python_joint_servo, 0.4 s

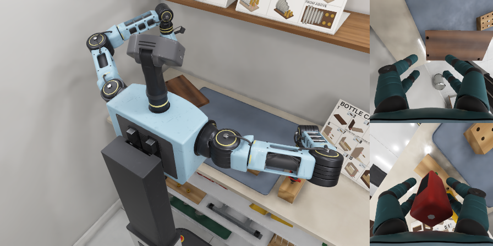R joints 93 74 -122 104 -96 61 166, 413 -376 173, -1 1 -100, 71 71 0, 56, tips 19 -36 131, 19 36 131, -19 36 131, -19 -36 131. L joints 111 63 -97 94 -79 101 -80, 484 329 449, 1 -1 -100, -38 -92 0, 51, tips 19 33 131, 19 -33 131, -19 -33 132, -19 33 131. Torso joints 925. Base. Camera -461 -561 1291, 53 47 -71, 60 -79 -8
right.servo_j([1.620, 1.289, -2.130, 1.812, -1.677, 1.069, 2.900])
right.gripper.move(0.056)
right.move_thumb(0.019, -0.036, 0.131)
right.move_index(0.019, 0.036, 0.131)
right.move_middle(-0.019, 0.036, 0.131)
right.move_ring(-0.019, -0.036, 0.131)
left.servo_j([1.945, 1.092, -1.688, 1.646, -1.381, 1.756, -1.399])
left.gripper.move(0.051)
left.move_thumb(0.019, 0.033, 0.131)
left.move_index(0.019, -0.033, 0.131)
left.move_middle(-0.019, -0.033, 0.132)
left.move_ring(-0.019, 0.033, 0.131)
torso.move(0.925)
base.move(0.000, 0.000, 0.000)

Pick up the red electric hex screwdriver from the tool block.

right.servo_j([1.573, 1.263, -2.138, 1.777, -1.685, 1.008, 2.899])
right.move_thumb(0.019, -0.037, 0.131)
left.move_index(0.019, -0.033, 0.132)
